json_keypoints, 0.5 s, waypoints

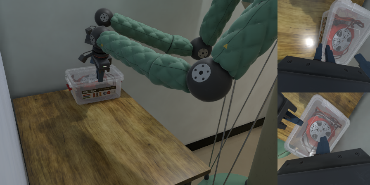R 773 -263 928, 27 22 -94, 91 -37 17, 0. L 737 -156 885, 9 -29 -95, 35 -89 30, 12. Camera 657 898 1326, -8 -90 -44, -100 8 3
{"right": {"points": [741.1, -288.7, 1040.7, 764.3, -259.0, 926.3, 782.5, -266.5, 929.8]}, "left": {"points": [726.6, -121.2, 999.0, 742.6, -170.3, 889.5, 731.5, -141.9, 879.9]}}

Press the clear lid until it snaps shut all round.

{"right": {"points": [741.2, -285.7, 1013.5, 762.2, -255.1, 898.9, 782.1, -263.2, 902.5]}, "left": {"points": [726.4, -120.6, 991.7, 740.3, -164.4, 880.3, 733.3, -146.6, 874.3]}}
